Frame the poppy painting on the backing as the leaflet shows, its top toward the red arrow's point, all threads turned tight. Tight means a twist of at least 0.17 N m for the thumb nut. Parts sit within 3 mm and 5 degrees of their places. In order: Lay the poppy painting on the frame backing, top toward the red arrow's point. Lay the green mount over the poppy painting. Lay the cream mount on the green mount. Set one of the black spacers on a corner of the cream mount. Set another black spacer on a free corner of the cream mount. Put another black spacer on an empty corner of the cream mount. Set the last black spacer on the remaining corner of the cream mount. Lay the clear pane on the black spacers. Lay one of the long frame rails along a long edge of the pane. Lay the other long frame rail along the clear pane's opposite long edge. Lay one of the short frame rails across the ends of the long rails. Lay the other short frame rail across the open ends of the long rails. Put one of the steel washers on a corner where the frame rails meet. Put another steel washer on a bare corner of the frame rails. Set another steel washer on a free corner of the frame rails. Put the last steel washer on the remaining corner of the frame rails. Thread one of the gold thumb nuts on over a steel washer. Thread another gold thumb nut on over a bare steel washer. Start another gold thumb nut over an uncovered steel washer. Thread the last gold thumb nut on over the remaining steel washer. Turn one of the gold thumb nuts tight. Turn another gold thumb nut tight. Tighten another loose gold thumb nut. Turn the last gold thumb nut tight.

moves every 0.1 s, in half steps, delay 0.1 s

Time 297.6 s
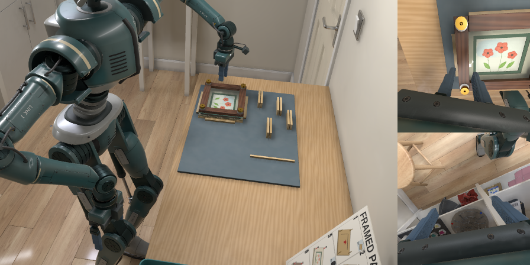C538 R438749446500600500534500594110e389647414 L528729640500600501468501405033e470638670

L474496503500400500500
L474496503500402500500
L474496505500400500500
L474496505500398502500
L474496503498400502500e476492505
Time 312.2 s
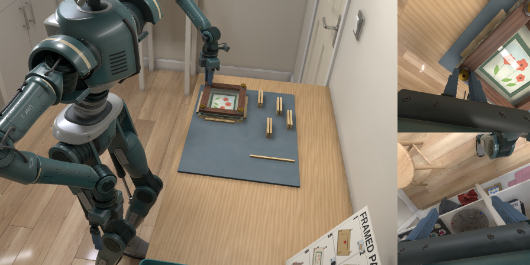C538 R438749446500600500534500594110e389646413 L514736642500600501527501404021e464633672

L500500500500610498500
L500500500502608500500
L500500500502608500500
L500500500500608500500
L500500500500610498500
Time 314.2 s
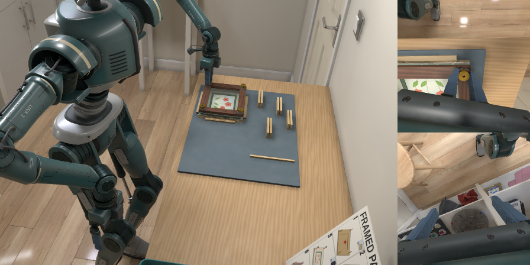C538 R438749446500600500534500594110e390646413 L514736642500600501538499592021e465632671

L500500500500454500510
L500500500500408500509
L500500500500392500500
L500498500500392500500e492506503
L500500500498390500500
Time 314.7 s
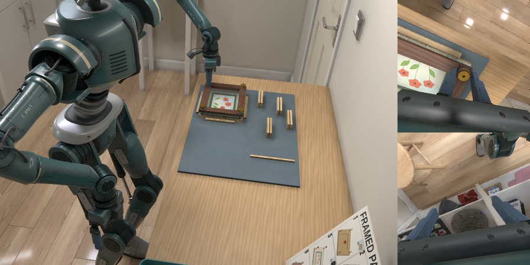C538 R438749446500600500534500594110e390646413 L514736642501600501485499599030e466632671

L500500500498392500500
L498500500500392500500
L500500500500392500500
L500500500500392500500
L500500500498392500500
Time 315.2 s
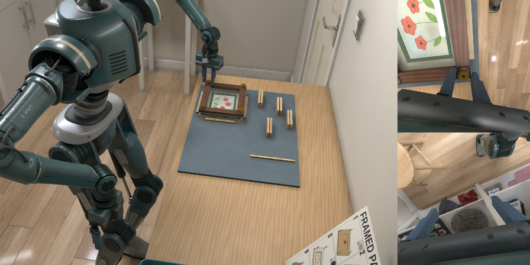C538 R438749446500600500534500594110e389646413 L514736642501600501407500537030e465633672

L500500500498394500500
L500500500500392500500e494504503
L500500500500392500500
L500500500500392500500
L500500500500392500500
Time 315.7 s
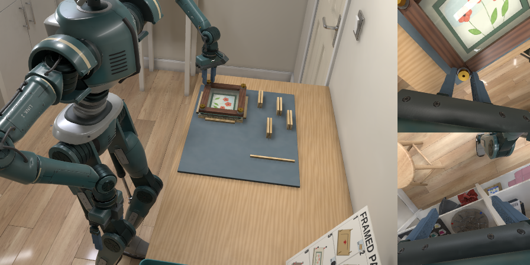C538 R438749446500600500534500594110e390646413 L514736642501600501421501439030e464633672

L502500500498392500500
L500500500498394500500
L500500500500392500500e498508500
L500500500500392500500
L500500500500390500500
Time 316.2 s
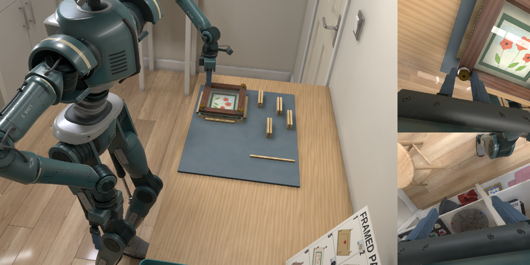C538 R438749446500600500534500594110e390646413 L514736642501600501511501401030e464634672

L500500500498390500500
L500500500498392500500
L500500500500394500500
L500500500500392502500
L500500500498392500500e498506500
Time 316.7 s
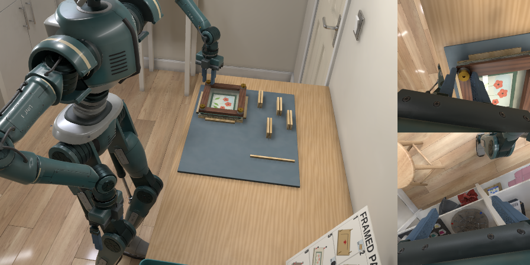C538 R438749446500600500534500594110e389646414 L514736642501600501591499458030e464634672

L500500500500392500500
L500500500500392500500
L500500500500408500480
L500500500500484500500
L500500500500566500500
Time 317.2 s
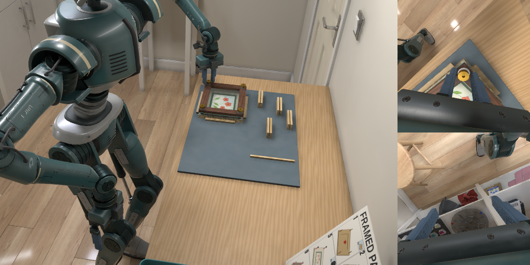C538 R438749446500600500534500594110e389646414 L514736642501600501585499553029e464634672

L500500500500602500500e500502500
L500500500500608500500
L500500500500608500500
L500500500502610500500
L500500500502608500500
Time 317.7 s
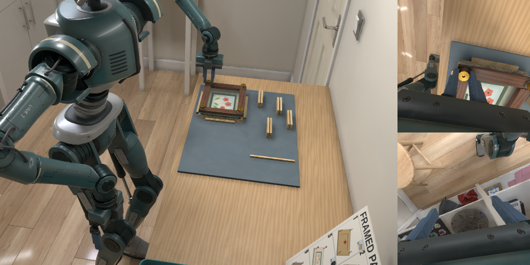C538 R438749446500600500534500594110e389646413 L514736642501600501596500472020e464634672

L500500500500608500500e500502500
L500500500500608500500
L500500500500608500500
L500500500500608500500
L500500500500608500500
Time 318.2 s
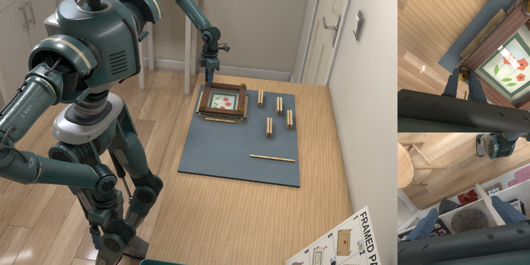C538 R438749446500600500534500594110e390646413 L514736642500600501525501403020e464634672

L500498500502608498500
L500498500502608498500e498500500
L500500500500610500500
L500500500500608500500
L500500502502610500500
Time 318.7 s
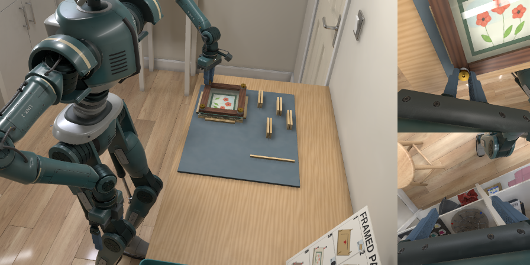C538 R438749446500600500534500594110e390646413 L514736642501600501430501429020e464633672

L500500500500490500500
hold
hold
hold
hold
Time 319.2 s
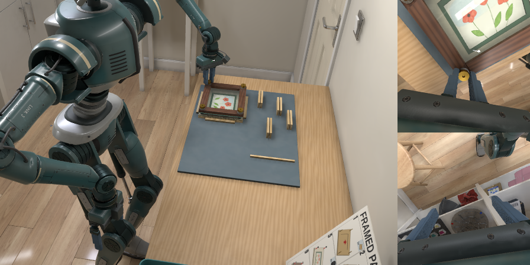C538 R438749446500600500534500594110e390646413 L514736642501600501419501441021e465633672

L500500500500514500500
L500500500500526500500
L500500500500532500500
L500500500500532500500
L500500500500524500500
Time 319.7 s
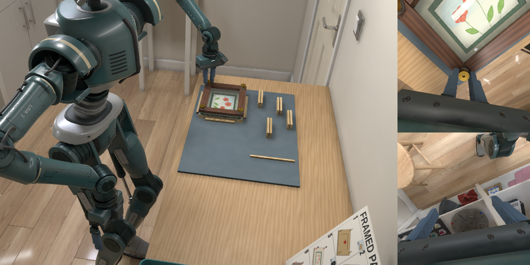C538 R438749446500600500534500594110e390646413 L514736642500600500410501457021e465633671

L500500500500514500500
L500500500500512500500
L500500500500512500500
L500500500500510500500
L500500500500512500500
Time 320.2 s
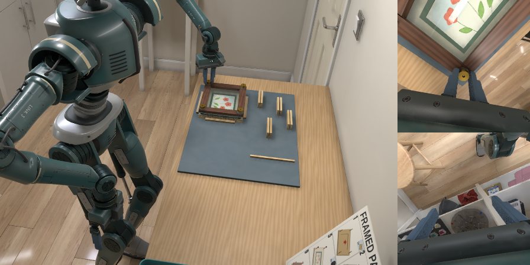C538 R438749446500600500534500594110e390646413 L514736642500600500405500470021e465633671

L500500500500520500500
L500500500500524500500
L500500500500516500500
hold
hold
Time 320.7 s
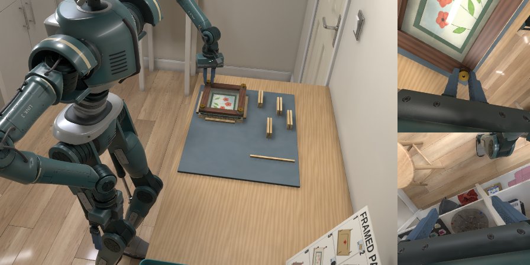C538 R438749446500600500534500594110e390646413 L514736642500600500401500485020e465632671

L500500500500512500500
L500500500500526500500
L500500500500530498500
L500500500500532498500
L500500500500498500500
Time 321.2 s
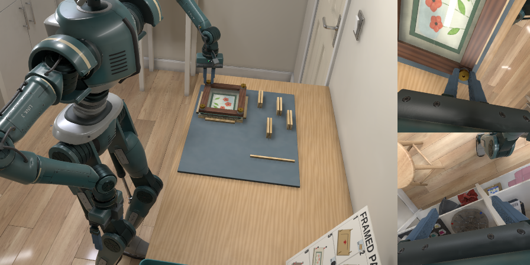C538 R438749446500600500534500594110e390646413 L514736642501600500400501502020e465632671

hold
hold
hold
hold
L500500500500498500510
hold
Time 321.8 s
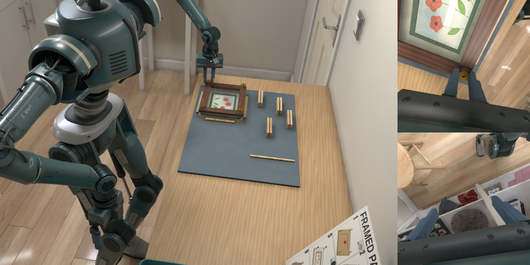C538 R438749446500600500534500594110e390646413 L514736642501600500400501499020e465632671

L500500500500500500500
hold
hold
L502488498500496500500
L503474494500490500503
L510470483500474500500
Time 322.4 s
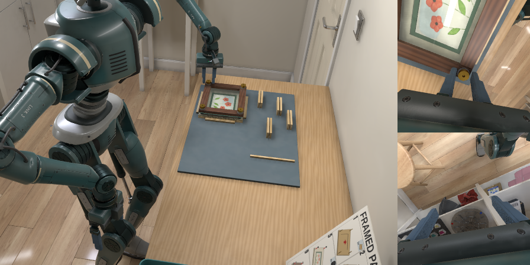C538 R438749446500600500534500594110e390646413 L514735642501600500400501497030e465632671

L518474469500454500500
L526486454500432502500
L533494443500416502500
L536496437500408502500
L536496437500406500500
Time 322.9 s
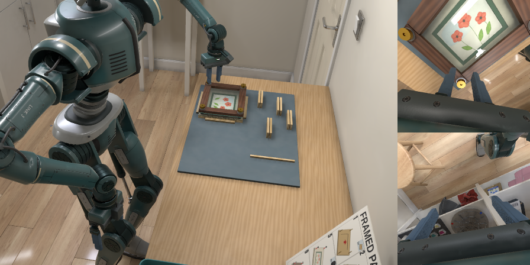C538 R438749446500600500534500594110e390646413 L520730632500600501414500449033e469636671

L536496437500404500500
L536498437500404500500
L538498437500404500500
L536496437500406502500
L536496437500406502500e550532467
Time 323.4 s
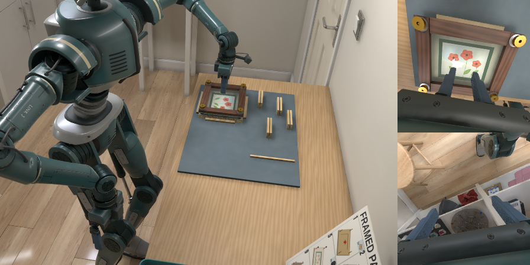C538 R438749446500600500534500594110e390646413 L530729614500600500488500401033e483647665

L536498437500406500500
L537496439502406500500
L535498439502406500500
L533498443500414500500
L526498454500430500500
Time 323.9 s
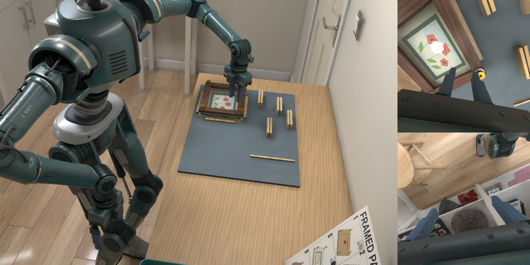C538 R438749446500600500534500594110e390646413 L540728597500600501570501429033e496657654

L518504469500452500500
L510512483500474500500
L503516494500488500500
L502514500
L500510500
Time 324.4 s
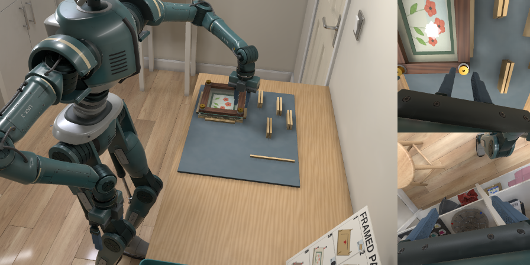C538 R438749446500600500534500594110e390646413 L545730589500600501593501462033e501661648

hold
hold
L500510500
L500518498500502498500
L498520498
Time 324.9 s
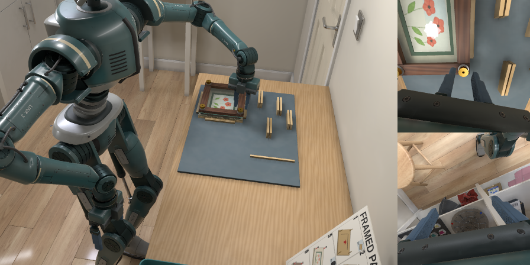C538 R438749446500600500534500594110e390646413 L545732589500600501593501462033e501662648

L500514500
L500510500
L500508500
hold
hold
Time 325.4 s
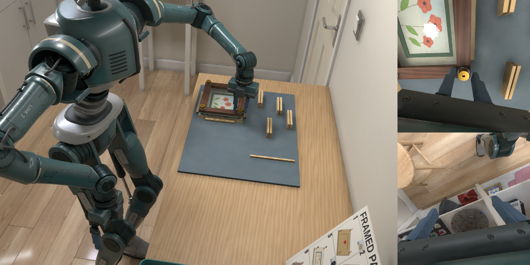C538 R438749446500600500534500594110e390646413 L545736589500600500592500461033e501663647

hold
L500500500500544500481
L500500500500586500500
L500500500500600500500e504488501
L500500500500600498500
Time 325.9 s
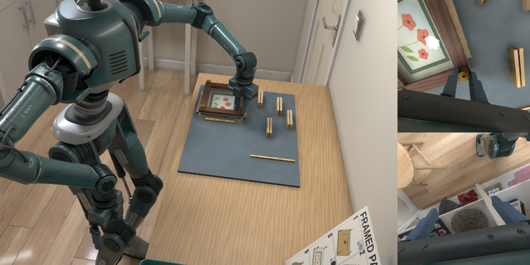C538 R438749446500600500534500594110e390646413 L545736589500600500568500427020e502663647

L500500500500602498500
L500500500500604500500
L500500500500602500500
L500500500500602498490
L500500500500602498500
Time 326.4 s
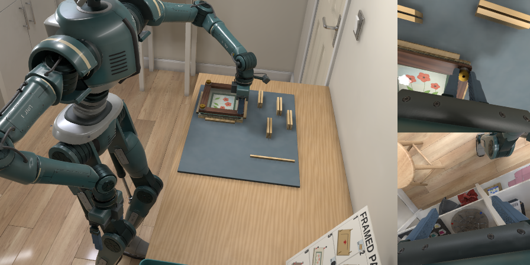C538 R438749446500600500534500594110e389646414 L545736589500600500478500402020e502661647

L500500502500602500500
L500500502500604500500e504488499
L500498502500602500500
L500498502502600500500
L500498502502602498500
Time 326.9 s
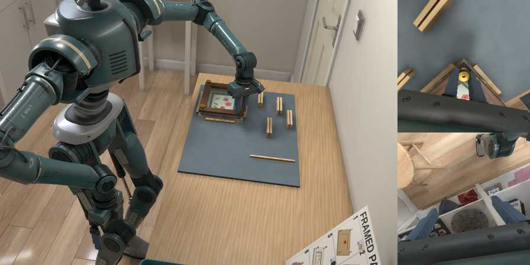C538 R438749446500600500534500594110e390646413 L545736589500600500407500463020e503659647

L500498502500602498500
L500498502500600500500
L500498502500602500500
L500498502500602500500
L500498502502602498500e504490499
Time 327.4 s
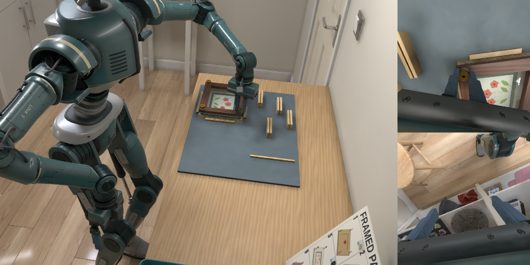C538 R438749446500600500534500594110e390646413 L545736589500600500417500556020e503658647

L500498502502602498500
L500498502500600500500
L500498502500602500500
L500498502500602500500
L500498502500602500500
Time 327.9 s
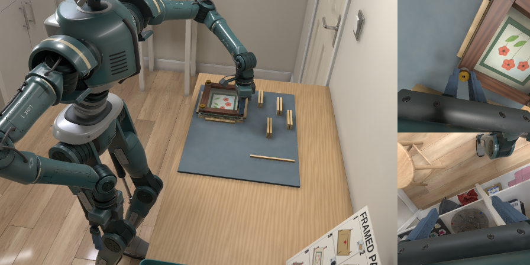C538 R438749446500600500534500594110e389646414 L545736589500600500501500600020e504657647

L500498502500602498500
L500498502500588498510e504490498
L500498502502512500500
L502498500500432500500
L500500498500400500500
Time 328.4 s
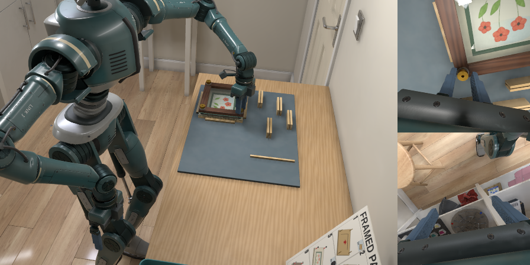C538 R438749446500600500534500594110e390646413 L545736589501600501548499588030e504655647

L500500500500394500500
L498502498500392500500
L500500500500390500500
L500500500500390500500
L500500500498390500500
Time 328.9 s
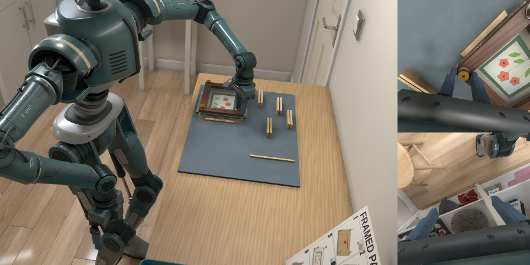C538 R438749446500600500534500594110e390646413 L545736589501600501450500587030e504657647

L500500500498390500500e500500500
L500500500500390500500
L502500500500392500500
L500500500500392500500
L500500500500392500500
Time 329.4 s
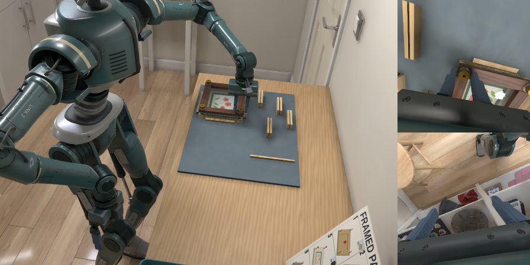C538 R438749446500600500534500594110e390646413 L545736589501600501400501501030e503658647

L500500498500392500500
L498500500500392500500
L500500500498392500500
L500500500498390500500e498500502
L500500500500390500500
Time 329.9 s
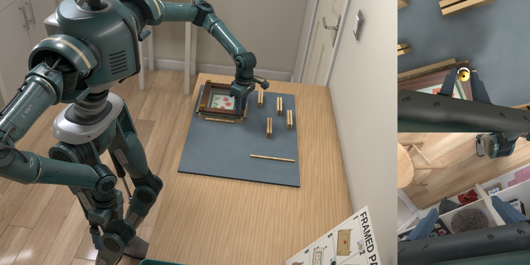C538 R438749446500600500534500594110e390646413 L545736589501600500448500415030e502660647

L500500500500390500500
L500500500500390500500
L500500500500390502500
L500500500500394502500
L500500500500392500500
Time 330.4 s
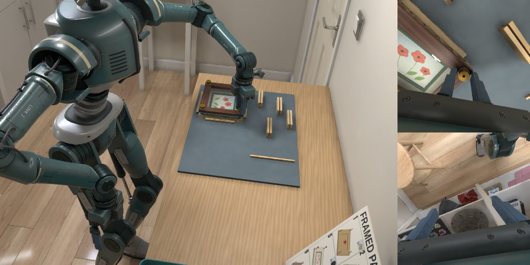C538 R438749446500600500534500594110e390646413 L545736589500600501548500412030e502662647

L500500500500392500500e498500502
L500500500500390500500
L500500500500406500484
L500500500500484500500
L500500500500564500500
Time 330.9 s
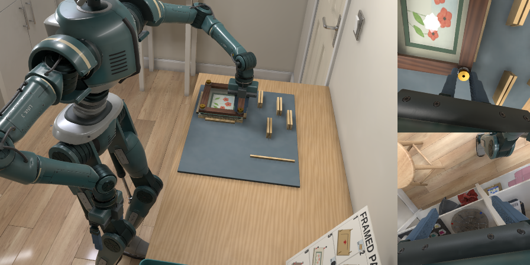C538 R438749446500600500534500594110e390646413 L545736589501600501598499483022e501663647

L500500500500602500500
L500500502500610500500
L500500502500610500500
L500500500500608500490e504486501
L500500500500608498500
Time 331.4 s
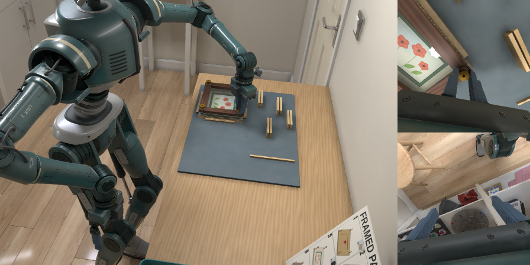C538 R438749446500600500534500594110e390646413 L545736589500600500543500409021e502662647

L500500500500610498500
L500500500500610500500
L500500500500608500500
L500500500500610500500
L500500500500610498500
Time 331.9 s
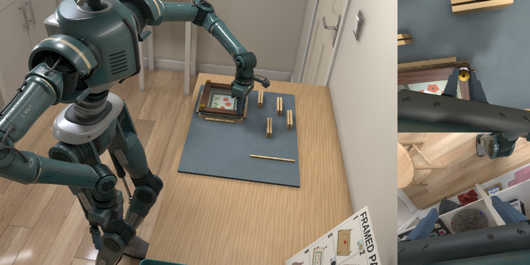C538 R438749446500600500534500594110e390646413 L545736589500600500444500417021e503660647

L500500500500610498500
L500500500502608500500
L500500500502610500500e506490497
L500500500500608500500
L500500500500610500500
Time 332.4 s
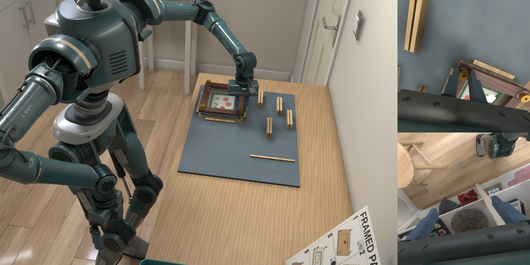C538 R438749446500600500534500594110e390646413 L545736589500600501400500507021e503659647

L500500500500610500500
L500500500500610500500
L500500500500608500500
L500500500500610500500
L500500502500608500500
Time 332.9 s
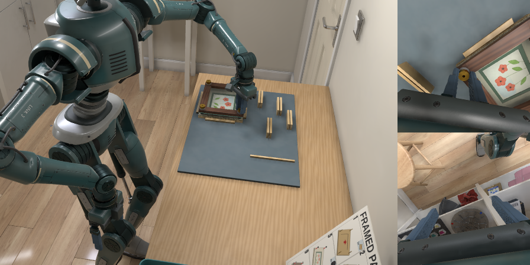C538 R438749446500600500534500594110e390646413 L545736589500600501455499589021e504658647

L500500502500610500500e504488499
L500500502500608500500
L500498502500608500500
L500498502500600500500
L500498502500562500500
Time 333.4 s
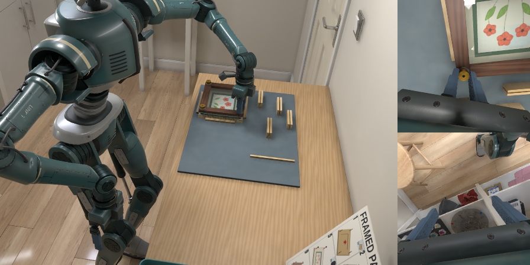C538 R438749446500600500534500594110e390646413 L545736589500600501561499579021e505656646

hold
hold
L500498502500500500500
hold
hold
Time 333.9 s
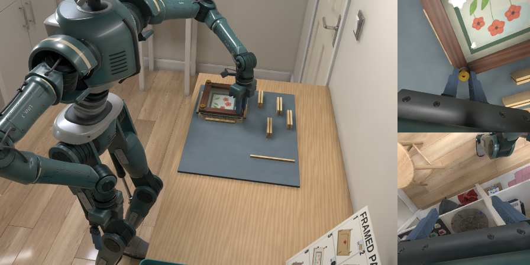C538 R438749446500600500534500594110e390646413 L545736589500600501569499572021e505656646

L500498502500452500510
L500498502500408500509
L500498502500392500500
L500500500498390500500
L500502498500394500500
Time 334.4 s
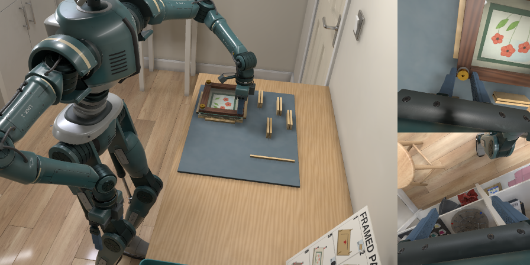C538 R438749446500600500534500594110e390646414 L545736589500600501510499599030e504656647

L500500498500394500500e500500500
L500500500500394500500
L500500500500392500500
L500500500500392500500
L500500500498392500500
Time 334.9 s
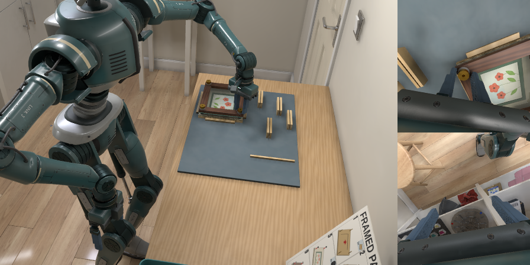C538 R438749446500600500534500594110e390646413 L545736589500600501421500561030e504658647

L500500500498392500500
L500500500500392500500
L500500500500392500500e502500498
L500500500500392500500
L500500500500392500500
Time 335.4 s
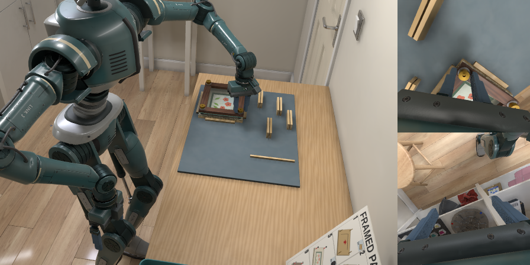C538 R438749446500600500534500594110e390646413 L545736589501600500407501463030e503659647

L500500500500392500500
L500500500500392500500
L500500498500392500500
L500500500500394500500
L500500500498394500500
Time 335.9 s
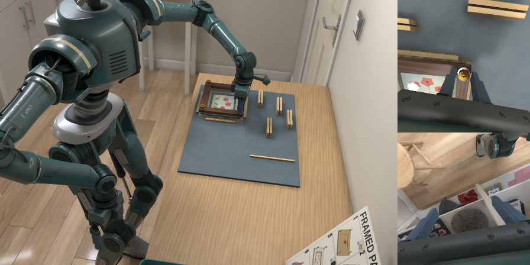C538 R438749446500600500534500594110e390646413 L545736589501600501484501401030e502661647

L500500500498392500500e500500500
L500500500500392502500
L500500500500392502500
L498502500500392500500
L500500500500392500500
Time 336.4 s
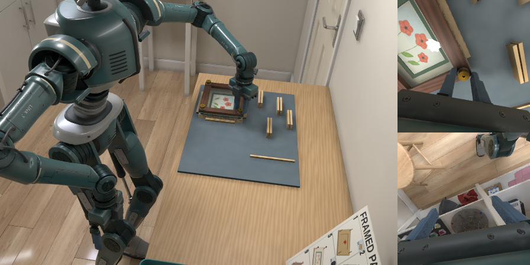C538 R438749446500600500534500594110e390646413 L545736589501600500582500443030e502662647

L500500500500394500500
L502500500500392500500
L500500500500408500484
L500500500500482500500
L500500500500566500500e504490499
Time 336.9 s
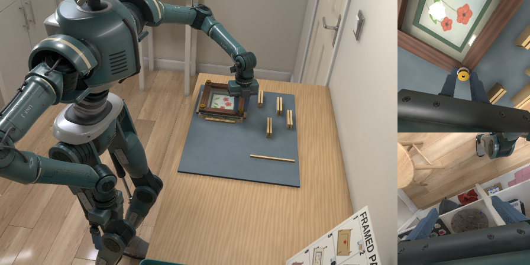C538 R438749446500600500534500594110e390646413 L545736589501600501598499518022e501664647

L500500500500602500500
L500500500500608500500
L500500500500610500500
L500500500500608500490
L500500500500608500500
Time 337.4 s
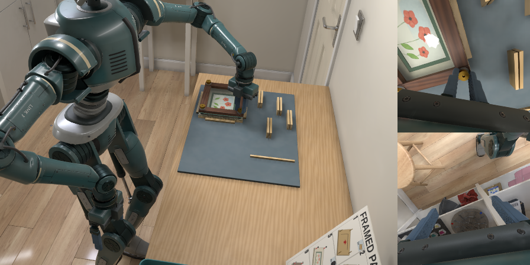C538 R438749446500600500534500594110e390646413 L545736589500600500571500430021e502662647

L500500500500608500500
L500500500500610498500e504488501
L500500500500610498500
L500500500500608500500
L500500500500610500500
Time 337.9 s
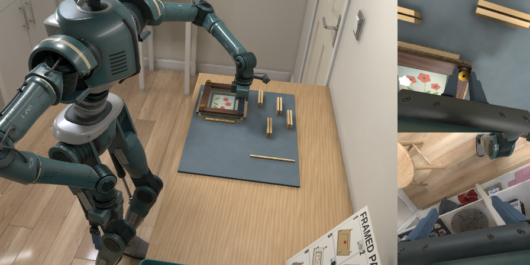C538 R438749446500600500534500594110e389646414 L545736589500600500466500406021e503660647

L500500500500608498500
L500500502500606498500
L500498502502610500500
L500498502502610500500
L500498502500606498500e504488499
